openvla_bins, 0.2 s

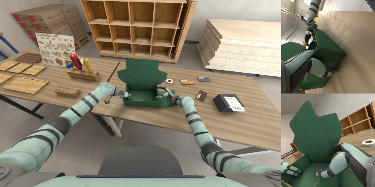R 119 -4 686, -96 13 24, 2 -84 54, 58, tips 16 5 105, 18 75 105, 7 76 105. L -111 33 730, 4 30 95, -100 1 4, 9, tips 14 -29 105, 17 -50 104, 4 -51 104. Base. Head 0 49. Camera 608, 0 -63 -78

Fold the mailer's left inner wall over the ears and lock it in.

127 127 130 128 128 128 185 128 128 128 128 128 128 128 128 128 127 127 130 128 128 128 0 128 128 128 128 128 128 128 128 128 128 128 128 128 128
